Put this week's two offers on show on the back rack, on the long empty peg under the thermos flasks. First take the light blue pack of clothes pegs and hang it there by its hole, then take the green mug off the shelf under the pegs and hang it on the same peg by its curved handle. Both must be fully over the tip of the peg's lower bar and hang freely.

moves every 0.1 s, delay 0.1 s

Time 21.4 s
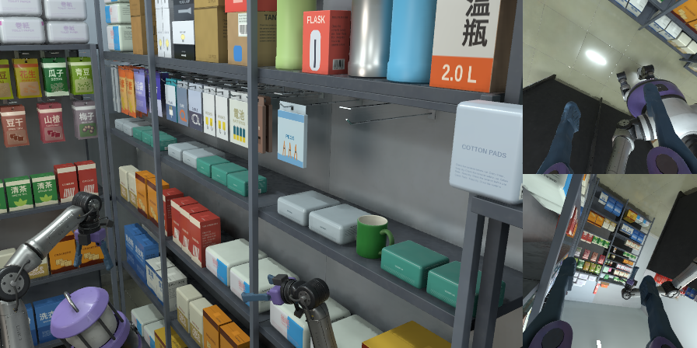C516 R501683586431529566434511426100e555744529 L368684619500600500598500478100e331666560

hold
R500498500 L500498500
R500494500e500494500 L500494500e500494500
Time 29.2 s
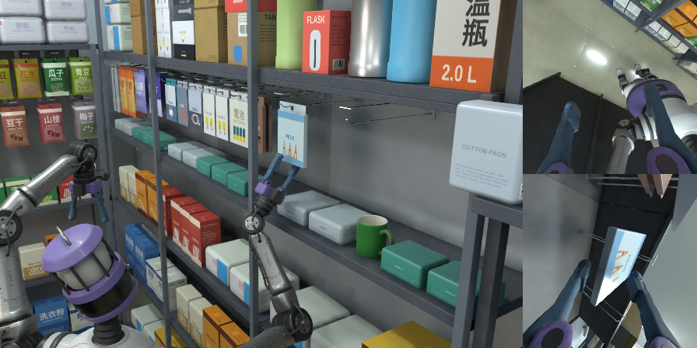C516 R527592621549418530431443456055e527705568 L368643620500600500598500478100e331626560

R484486490500500500490e495489504
R477489486
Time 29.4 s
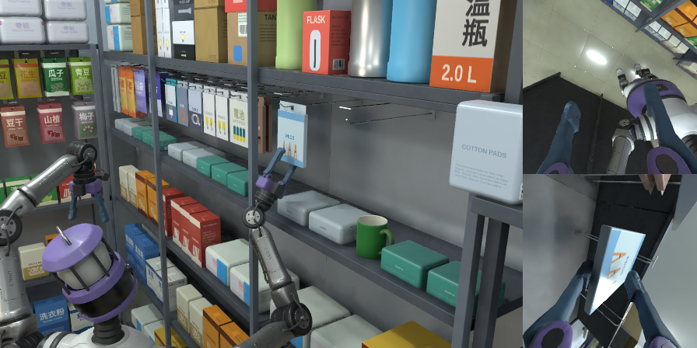C516 R525589621549418530431443456046e527701569 L368643620500600500598500478100e330626560

R477489486500500500490
R479488486
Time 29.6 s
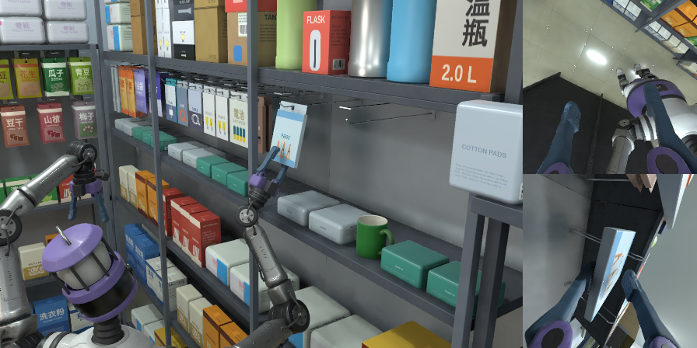C516 R519585617549418530431443456032e524698571 L368643619500600500598500478100e330626560

R480488488499500500493
R483488489
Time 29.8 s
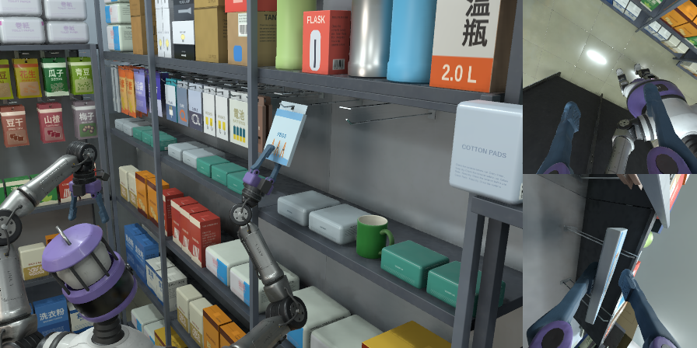C516 R516583614549418530431443456028e523697571 L368643620500600500598500478100e330626560

R486490492500500500500
R492494495
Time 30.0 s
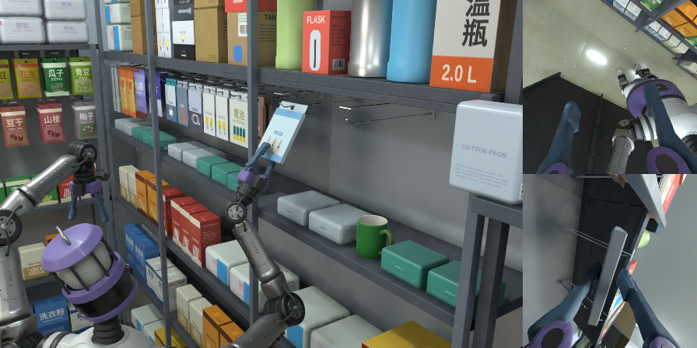C516 R512581612549418531431442456025e522695572 L368643619500600500598500478100e330626560

hold
hold
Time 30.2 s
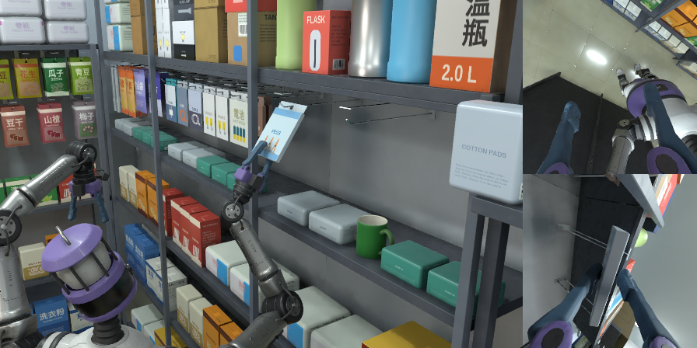C516 R511580611549418531431442456025e520693573 L368643619500600500598500478100e330626560

R501500500500500500475
hold
